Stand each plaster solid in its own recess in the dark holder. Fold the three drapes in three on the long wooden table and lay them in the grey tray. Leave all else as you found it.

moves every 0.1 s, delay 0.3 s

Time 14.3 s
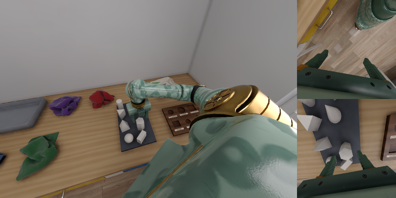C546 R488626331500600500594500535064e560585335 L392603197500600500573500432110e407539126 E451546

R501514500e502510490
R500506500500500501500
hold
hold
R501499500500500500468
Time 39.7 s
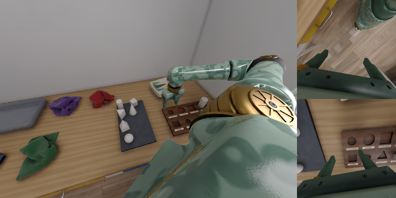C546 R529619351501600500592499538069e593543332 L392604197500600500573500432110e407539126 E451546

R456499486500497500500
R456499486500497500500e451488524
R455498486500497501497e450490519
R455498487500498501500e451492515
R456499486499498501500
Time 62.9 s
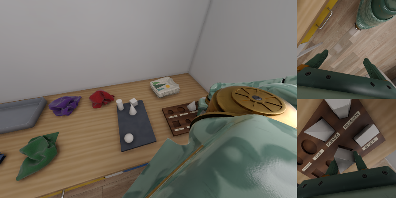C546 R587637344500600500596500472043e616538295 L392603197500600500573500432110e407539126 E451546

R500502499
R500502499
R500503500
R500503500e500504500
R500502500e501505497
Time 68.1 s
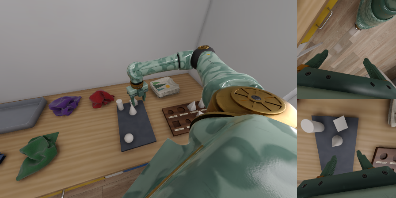C546 R481618359500600499584500554062e551546351 L392603197500600500573500432110e407539126 E451546

R492503502
hold
R500499499
hold
R500500500
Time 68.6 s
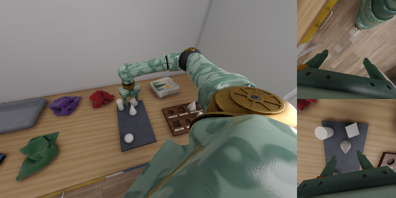C546 R474620360500600500584500554062e543547352 L392603197500600500573500432110e407539126 E451546

R499505500
R498510499
R498517499
R499523500500501500500
R500525500
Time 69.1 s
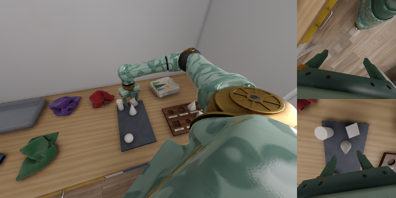C546 R473622360500600500584500554062e542548352 L392603197500600500573500432110e407539126 E451546

R500525499
R500522499
R500518500
R500514500
R500510500
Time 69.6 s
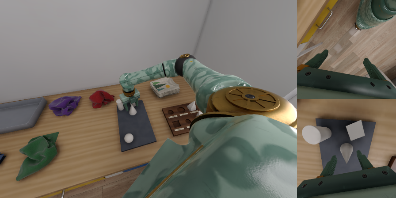C546 R473635359500600500585500553062e540554351 L392603197500600500573500432110e407539126 E451546

R501505500
hold
hold
R500499500500500501467
hold
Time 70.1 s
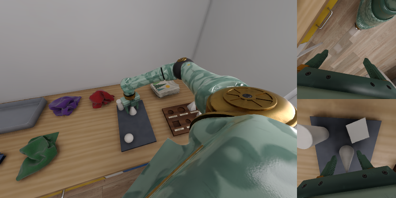C546 R473639360500600500585500553062e539557350 L392603197500600500573500432110e407539126 E451546

hold
hold
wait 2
R501491499
R503482499
R512476500
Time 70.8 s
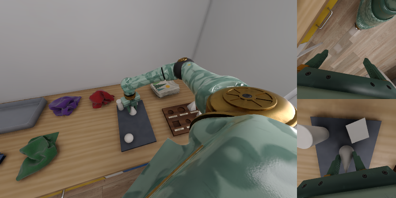C546 R473639360499600500585501553037e539557350 L392603197500600500573500432110e407539126 E451546

R523477500
R533483501500501500500
R539491501500502499500
R542497501499503499500
R543499500499503500500
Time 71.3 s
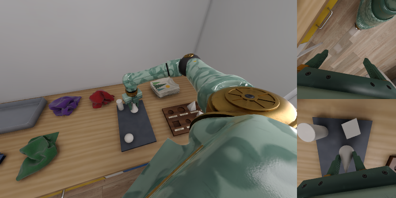C546 R479630360499600500585501553037e550551351 L392603197500600500573500432110e407539126 E451546

R544500500500503500500
R544499501
R544499502500502499500
R543499501499503500500
R543499502499503500500
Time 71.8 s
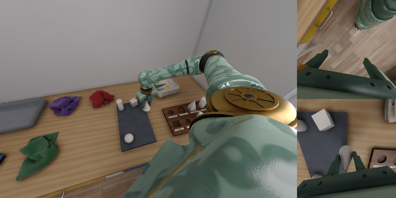C546 R502629360499600500587501549037e570547346 L392603197500600500573500432110e407539126 E451546

R543498503500503500500
R543498503500503499500
R543498503500503500500
R543498503500503500500
R544499503e525491478
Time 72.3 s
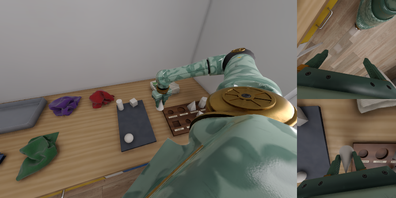C546 R524628361499600500590501544037e587542337 L392603197500600500573500432110e407539126 E451546

R543499503500502499500e522493478
R542499503500503499500e519494479
R537501503
R531503502500501500500
R521506501500501500500
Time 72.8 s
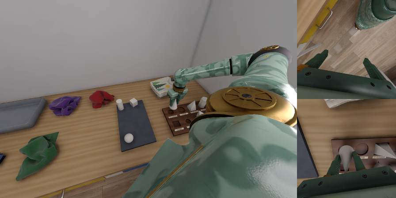C546 R547627363499600500592501540037e600537325 L393603197500600500573500432110e407539126 E451546

R513507501
R506504501
R502501500
hold
hold
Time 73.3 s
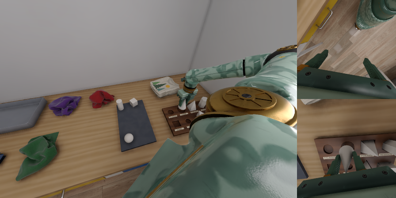C546 R559630363500600500592500538037e603535321 L393603197500600500573500432110e407539126 E451546

hold
R500502500
R500504500
R500505500
R500505500500500501500
R500505499
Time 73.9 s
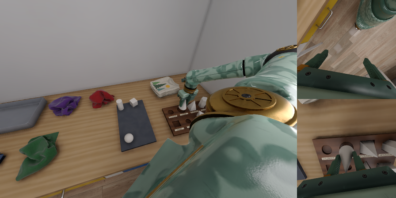C546 R560631363500600500592500538037e602535322 L393603197500600500573500432110e407539126 E451546

R500505499
R500505500
R500505500
R500504500
R500503500
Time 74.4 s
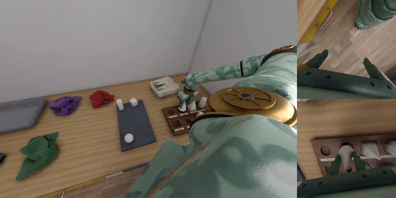C546 R559634363499600500592501538037e601536323 L393603197500600500573500432110e407539126 E451546

R500503500
R500503500
R500502499
R500502499
R500502499
